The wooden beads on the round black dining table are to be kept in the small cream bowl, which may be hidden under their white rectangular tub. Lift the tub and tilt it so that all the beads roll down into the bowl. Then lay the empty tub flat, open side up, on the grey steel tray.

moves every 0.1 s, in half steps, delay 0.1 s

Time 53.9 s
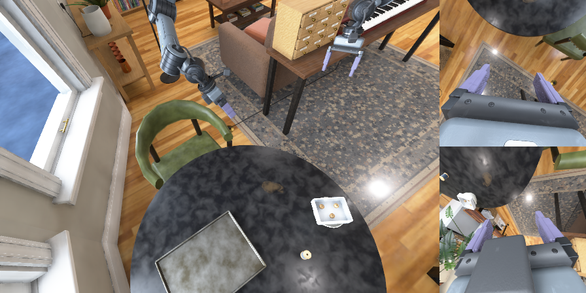C557 R496658397548587490460532586094e435592471 L611647431489594467417509555094e659578516

hold
B502498497
B507494490
B515487479
B522480469
B528474460
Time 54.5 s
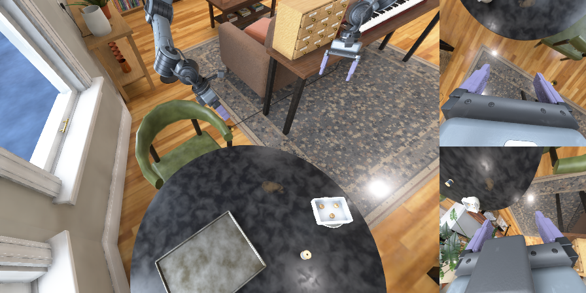C557 R488658394548587488464532588094e432592471 L604647422487594468420509559094e657578508

B534469452
B539464444
B542459438
B544457434
B546455432
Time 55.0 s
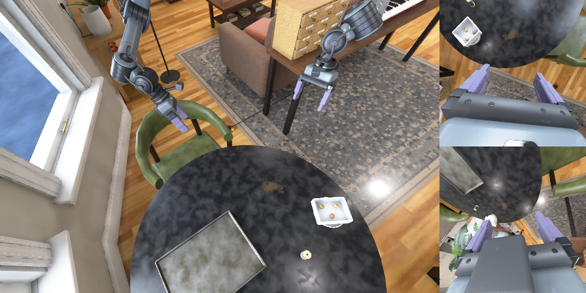C557 R446658381544587478483532593094e410592469 L566647385481594471434509575094e638578461

B547454430
B547454430
B546455432
B545457435
B541460440
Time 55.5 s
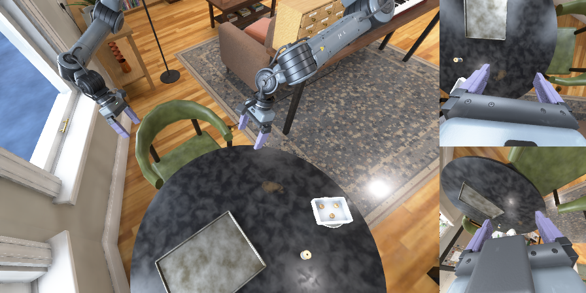C557 R392658379537587467509532594094e379592473 L508647351474594477456509589094e597578405

B537465446
B532470453
B527475461
B520481470
B513488481
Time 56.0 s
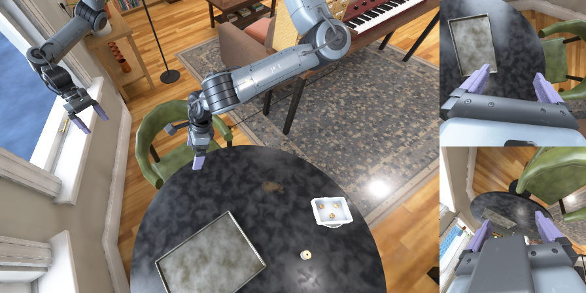C557 R354658386530587461526532591094e358592482 L463647337470594483474509596094e558578372

B506495491
hold
hold
hold
hold
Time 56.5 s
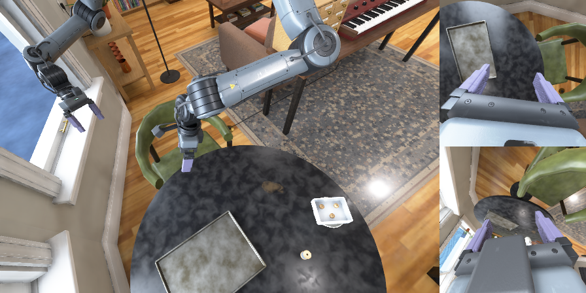C557 R350658388529587460528532591094e355592484 L457647336470594483476509597094e551578367

hold
R500498500 L524500495500494500495
R497496501499498502500 L552500491500486500489
R499492502499496502500 L578500487501480503500
R497488501499496502500 L592498484501476503484
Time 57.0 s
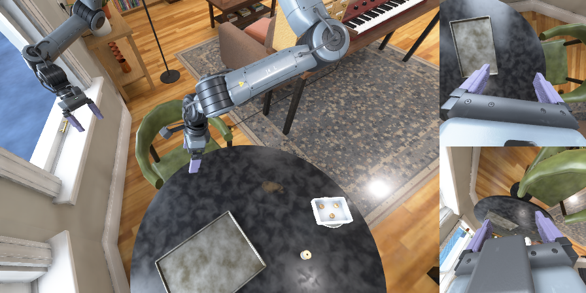C557 R349658388529587460527532591094e354592484 L465647334471594481469509595090e555576368

R496484500498494504500 L602498482499476502500
R495482502498492505500 L603498480501476503495
R494478504499492506500 L602498482501474503500
R491476505499492506500e479482508 L600498481499474502494
R490472502497490507500e468472512 L600500481501474503500
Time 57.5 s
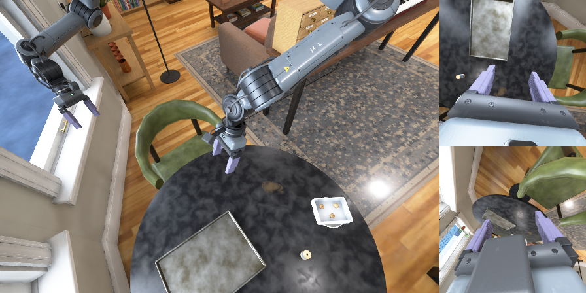C557 R348652389528588461520534592094e352590485 L493646329474593475447508584067e576561375

R489472504497488507500e466466513 L602500482501474503495
R491470505497488507500e465464511 L602498482500474500500
R491468505497488507500e467464510 L602498482499474502495
R489466504497488507500e473470507 L602498482501476503500
R489466504499486508500e475470506 L602498482501476503494
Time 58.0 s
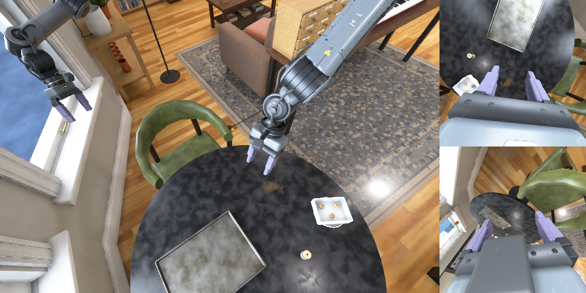C557 R345644390525589461507538592094e343581488 L522646324479593469427506568057e587540380

R490466507499486508500e478472505 L602498482499474502500
R487464505496488509500e474466508 L604500483500474500495
R491466505496486509500e472460509 L602500482501474503500
R489464504497486507500e473458506 L600498483501474503495
R489466504499488508500e481466504 L603498485500474500500
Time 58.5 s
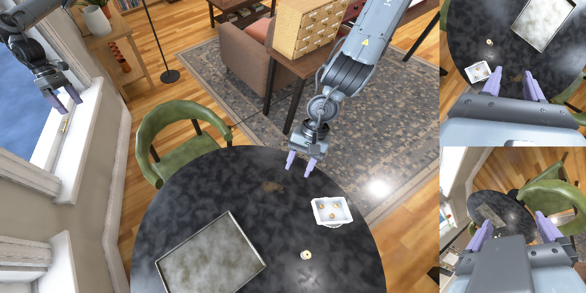C557 R342634391522590462491541591094e336572490 L550646319485593466413504548041e590523380

R489468506499488508500e485474504 L601498484499474502494
R491470505497488507500e482470505 L602498482501474503500
R491470505497488507500e482464507 L602500482502476501495
R491472505497490507500e486470502 L603500485500476500500
R492474503498490505500 L603498485499474502500
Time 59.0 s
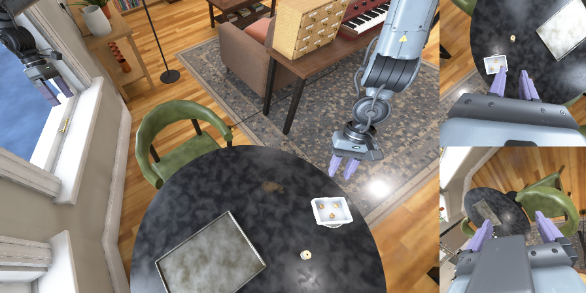C557 R339625393520590462478542588094e331562492 L579645314493593464403502526030e589517381

R495478502498490505500 L601498484499474502500
R493478501498492505500 L600498483499474502500
R495484502500494504500 L590500485502478501500
R495488502499496502500 L576500488502482501500
R497492501499496502500 L555498489500486500500
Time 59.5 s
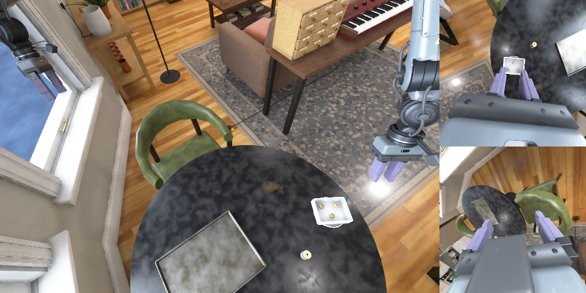C557 R338620393518591462469542585094e329558492 L606645310499593463400500503030e590520381

R499494502 L539500496500490500500
L521500496500494500500
hold
hold
hold
R500506500 L500504500
